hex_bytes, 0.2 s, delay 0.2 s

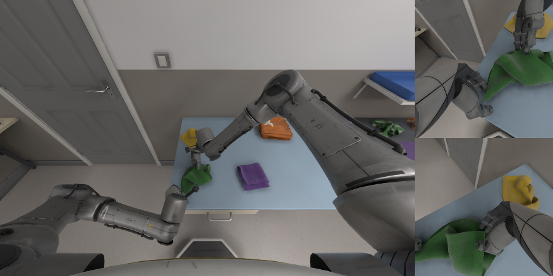R -60 681 400, 2 89 -45, -39 42 82, 27, tips 15 29 134, 25 73 135, 6 73 135, -11 73 131. L -119 709 238, 28 96 7, 71 -15 -68, 42, tips 14 -22 134, 25 -80 136, 7 -79 135, -11 -80 131. Base. Head 0 48. Camera 1498, 0 75 67, 100 0 0

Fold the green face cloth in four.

7F47F9809800800800BB980080080080080080080080080080080080080080080080080080098C800800800800800800800800800800800800800800800800800
